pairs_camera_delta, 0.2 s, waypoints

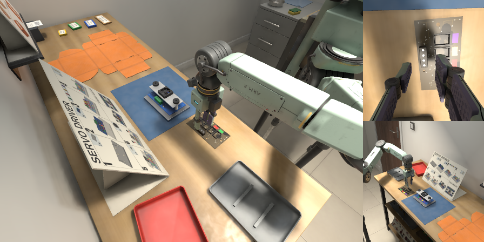R 74 2 634, -1 63 78, 81 -45 38, 36. Base. Camera 564, 1 -62 -78

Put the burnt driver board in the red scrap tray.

position x=+0 y=+10 z=+13 rotation rx=+0.1 ry=-3.2 rz=-3.8 | base forward=+0 left=+0 turn_left=+0.0
